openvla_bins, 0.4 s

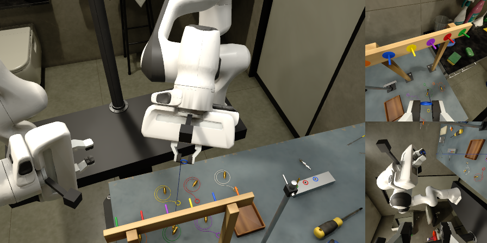R -205 69 682, 82 -29 49, -14 72 67, 40. L 5 79 694, -13 99 10, -99 -14 6, 16. Camera 970, 0 -66 -75

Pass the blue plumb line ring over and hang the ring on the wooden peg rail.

128 128 128 128 128 128 127 151 140 115 139 98 85 34
